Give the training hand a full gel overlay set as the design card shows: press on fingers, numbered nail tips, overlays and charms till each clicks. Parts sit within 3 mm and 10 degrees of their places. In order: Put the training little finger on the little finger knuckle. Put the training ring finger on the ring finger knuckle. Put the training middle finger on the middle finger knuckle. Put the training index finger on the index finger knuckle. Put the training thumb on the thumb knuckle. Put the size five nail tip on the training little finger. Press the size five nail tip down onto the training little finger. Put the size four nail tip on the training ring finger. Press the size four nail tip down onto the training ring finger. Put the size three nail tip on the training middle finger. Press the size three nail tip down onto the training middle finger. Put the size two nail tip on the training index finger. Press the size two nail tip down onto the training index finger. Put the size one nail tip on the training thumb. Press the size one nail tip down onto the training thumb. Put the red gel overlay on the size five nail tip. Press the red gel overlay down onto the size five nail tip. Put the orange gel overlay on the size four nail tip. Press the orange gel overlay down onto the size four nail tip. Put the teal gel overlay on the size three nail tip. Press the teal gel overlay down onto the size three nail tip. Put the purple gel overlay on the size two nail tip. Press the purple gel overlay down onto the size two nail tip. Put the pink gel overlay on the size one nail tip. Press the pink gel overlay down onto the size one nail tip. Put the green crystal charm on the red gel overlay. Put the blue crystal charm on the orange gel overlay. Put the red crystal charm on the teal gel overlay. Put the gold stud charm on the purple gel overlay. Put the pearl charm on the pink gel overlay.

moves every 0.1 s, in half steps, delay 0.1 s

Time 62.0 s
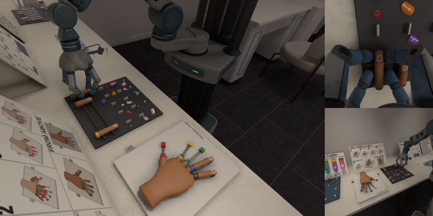C545 R435619386511598482487484402034t500474657i527500657m500527657r473500657e474511429

Rt500501499i497500498m500497498r503500498
Rt500503496i491500494m500491494r509500494
Rt500508494i485500491m500484491r516500491
Rt500509495i484500492m500484492r516500492
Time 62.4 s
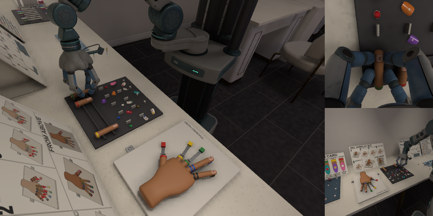C545 R435619386511598482487484402026t500478656i522500657m500523657r477500657e474511429

Ri486500493
hold
R500498500t500507497
R500492500
R504478498500498500500
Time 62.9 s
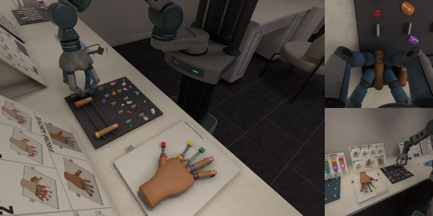C545 R435619386511598482487484402025t500479655i522500656m500523656r478500656e474511429

R511462495
R535456480
R559458465
R584464450500498500500
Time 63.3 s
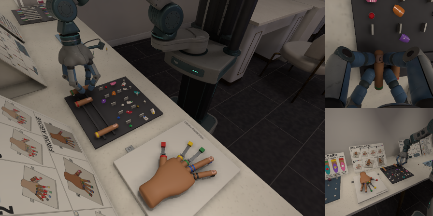C545 R438612384511598482488483402025t500479655i522500656m500523656r478500656e479508430

R598470443
R606478439
R610484436501498498500
R610486436
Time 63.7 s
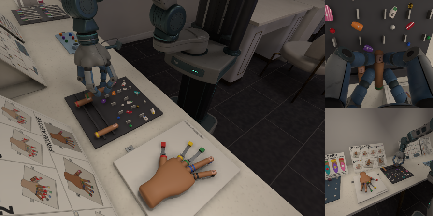C545 R457606373510598482489483402025t500479655i522500656m500523656r478500656e492503427

R610490436500496500500
R610492436
R610494436
R610496436499498497500
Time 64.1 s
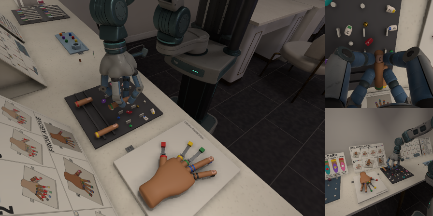C545 R480603359511598483491484402025t500479655i522500656m500523656r478500656e504501422

R610500436499496497500
R608502435
R610502436
R610504436500498500500
